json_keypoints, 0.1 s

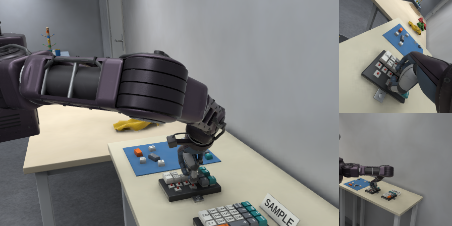R 412 -221 28, -2 -7 -100, 24 97 -7, 10, tips 14 23 91, 15 54 89, 6 36 61, -8 34 54, -18 33 49. Base. Camera -20 -859 428, 50 82 -29, 85 -53 -4
{"arm": {"points": [413.8, -212.3, 147.2, 408.4, -235.4, 28.6, 415.5, -206.6, 26.4], "thumb": [14.0, 22.7, 90.6], "index": [14.9, 54.1, 89.2], "middle": [5.7, 36.2, 61.3], "ring": [-8.4, 33.5, 54.5], "little": [-18.4, 32.5, 49.2]}, "base": [0.0, 0.0, 0.000]}

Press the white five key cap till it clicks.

{"arm": {"points": [412.5, -215.2, 149.1, 406.9, -238.4, 30.4, 414.6, -207.1, 28.3], "thumb": [14.0, 21.9, 90.6], "index": [13.0, 59.1, 94.9], "middle": [5.7, 36.2, 61.5], "little": [-18.0, 32.7, 49.0]}, "base": [0.0, -0.1, 0.000]}
